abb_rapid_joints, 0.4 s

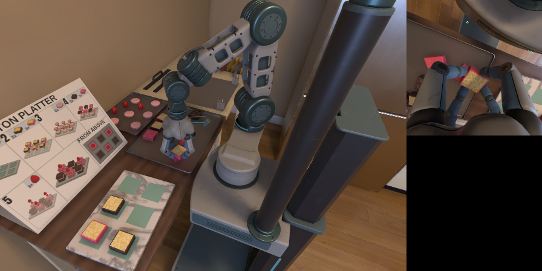R joints 89 -125 0 133 0 48 -30, 280 -11 72, 0 -1 -100, 41 91 -1, 46, tips 0 -33 156, 31 0 157, 0 32 157, -32 0 157. Torso joints 578. Base. Camera 19 500 645, 24 -72 -66, -93 -36 5
MoveAbsJ [89.1,-125.0,-0.3,133.2,0.4,47.6,-30.3], vmax, fine, tool0;
g_MoveTo 46.2;
Set_thumb [0.0,-33.3,156.4];
Set_index [30.6,0.0,156.8];
Set_middle [0.0,31.8,156.8];
Set_ring [-32.0,0.0,157.0];
Set_torso [578.2];
Set_base [0.0,0.0,0.0];

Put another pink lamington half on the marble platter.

MoveAbsJ [63.0,-120.5,1.6,131.1,0.0,47.2,-17.6], vmax, fine, tool0;
g_MoveTo 31.2;
Set_thumb [0.0,-28.9,155.1];
Set_index [22.9,0.0,154.3];
Set_middle [0.0,24.5,154.6];
Set_ring [-23.9,0.0,154.5];
Set_base [0.1,0.0,0.0];
